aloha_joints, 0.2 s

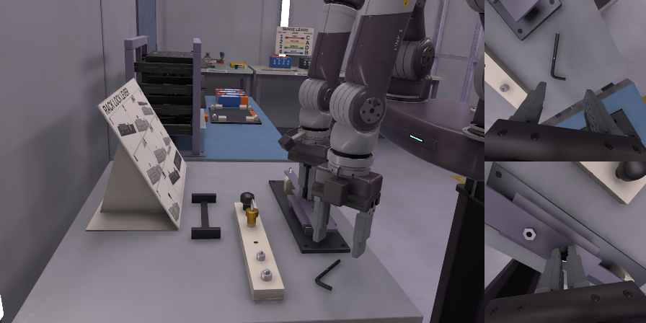R joints -32 27 37 102 -1 14 168, 339 -17 65, 0 -1 -100, 71 -71 0, 12. L joints 12 26 26 116 1 11 30, 363 254 92, 0 0 -100, -69 73 0, 60. Torso joints 801. Base. Camera 603 834 419, -12 -94 -31, -99 11 5
[0.214, 0.463, 0.457, 2.019, 0.016, 0.198, 0.529, 0.64, -0.556, 0.466, 0.651, 1.785, -0.013, 0.243, 2.927, 0.13, 0.801, 0.000, 0.000, 0.000]

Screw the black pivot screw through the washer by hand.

[0.214, 0.463, 0.458, 2.019, 0.016, 0.198, 0.530, 0.64, -0.557, 0.467, 0.651, 1.785, -0.013, 0.245, 2.919, 0.25, 0.801, 0.000, 0.000, 0.000]
